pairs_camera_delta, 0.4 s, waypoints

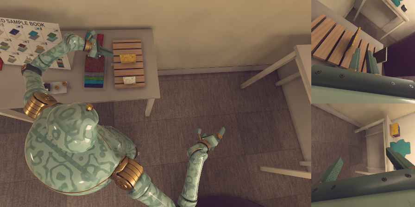R 315 159 924, 60 -37 71, 59 -40 -70, 110. L -267 -298 1014, 81 14 57, 24 80 -55, 16. Base. Camera 1102, 10 -26 -96

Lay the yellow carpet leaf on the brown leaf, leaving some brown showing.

R: position x=+0 y=+0 z=+0 | L: position x=+25 y=-17 z=+11 rotation rx=+14.3 ry=-1.6 rz=+8.0 | base forward=+0 left=+0 turn_left=+0.0
